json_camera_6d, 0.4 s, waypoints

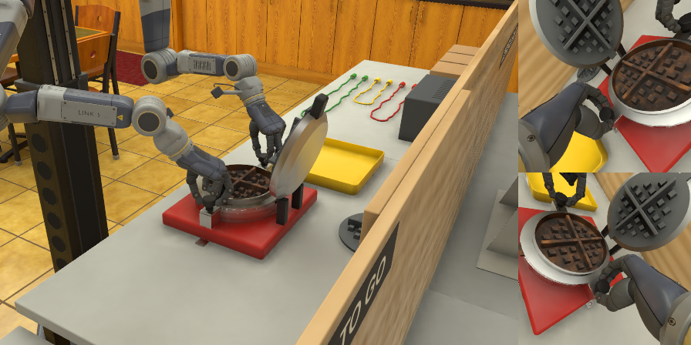R -112 59 1125, -3 88 47, 99 -4 13, 23, tips 16 28 124, 24 66 125, 5 67 125, -10 43 56, -22 42 51. L 12 -44 1323, -3 88 47, -68 -36 64, 23, tips 15 -29 123, 23 -66 125, 6 -67 125, -10 -42 56, -22 -42 51. Base. Camera 1484, 3 -88 -47
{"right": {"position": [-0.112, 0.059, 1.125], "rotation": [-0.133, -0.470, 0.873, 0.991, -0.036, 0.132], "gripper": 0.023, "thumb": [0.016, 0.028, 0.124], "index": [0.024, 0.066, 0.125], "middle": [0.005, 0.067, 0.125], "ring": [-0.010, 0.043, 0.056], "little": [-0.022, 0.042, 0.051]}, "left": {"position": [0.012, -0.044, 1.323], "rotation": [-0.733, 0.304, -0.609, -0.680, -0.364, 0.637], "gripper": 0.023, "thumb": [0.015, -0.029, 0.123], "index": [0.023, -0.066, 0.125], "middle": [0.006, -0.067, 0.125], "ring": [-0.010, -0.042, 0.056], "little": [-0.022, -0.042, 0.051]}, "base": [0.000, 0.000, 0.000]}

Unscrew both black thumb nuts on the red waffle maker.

{"right": {"position": [-0.112, 0.060, 1.122], "rotation": [-0.671, -0.365, 0.645, 0.741, -0.294, 0.604], "gripper": 0.008, "thumb": [0.017, 0.055, 0.114], "index": [0.022, 0.054, 0.121], "middle": [0.005, 0.053, 0.120], "ring": [-0.010, 0.043, 0.056], "little": [-0.022, 0.042, 0.051]}, "left": {"position": [0.012, -0.044, 1.322], "rotation": [-0.213, 0.455, -0.865, -0.977, -0.125, 0.174], "gripper": 0.008, "thumb": [0.018, -0.056, 0.113], "index": [0.021, -0.054, 0.121], "middle": [0.005, -0.054, 0.119], "ring": [-0.011, -0.042, 0.056], "little": [-0.022, -0.042, 0.051]}, "base": [0.000, 0.000, 0.000]}
